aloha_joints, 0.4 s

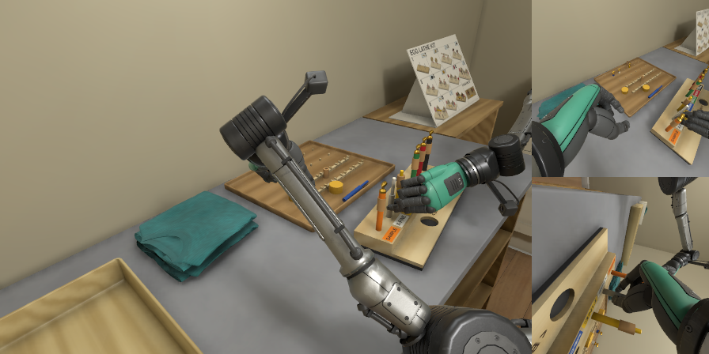R joints 136 24 -102 121 37 -41 14, 529 145 75, 85 16 -50, -17 98 3, 0, tips 16 35 125, 16 56 126, 7 44 68, -10 41 60, -21 40 54. L joints 109 58 -43 66 106 -96 7, 612 337 193, -20 -53 -82, -94 34 0, 8, tips 15 -30 125, 15 -63 126, 6 -43 74, -10 -40 66, -21 -40 59. Torso joints 72. Base. Camera 256 735 489, 66 -57 -48, -68 -73 -7
[1.903, 1.004, -0.743, 1.150, 1.852, -1.671, 0.128, 0.08, 0.015, -0.030, 0.125, 0.015, -0.063, 0.126, 0.006, -0.043, 0.074, -0.010, -0.040, 0.066, -0.021, -0.040, 0.059, 2.367, 0.415, -1.775, 2.110, 0.646, -0.715, 0.240, 0.00, 0.016, 0.035, 0.125, 0.016, 0.056, 0.126, 0.007, 0.044, 0.068, -0.010, 0.041, 0.060, -0.021, 0.040, 0.054, 0.072, 0.000, 0.000, 0.000]

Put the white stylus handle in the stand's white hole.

[1.904, 1.003, -0.743, 1.149, 1.852, -1.671, 0.127, 0.08, 0.015, -0.030, 0.125, 0.015, -0.063, 0.126, 0.006, -0.043, 0.074, -0.010, -0.040, 0.066, -0.021, -0.040, 0.059, 2.345, 0.414, -1.779, 2.111, 0.616, -0.719, 0.249, 0.00, 0.016, 0.042, 0.123, 0.017, 0.049, 0.124, 0.007, 0.044, 0.067, -0.010, 0.041, 0.061, -0.021, 0.040, 0.055, 0.072, 0.000, 0.000, 0.000]
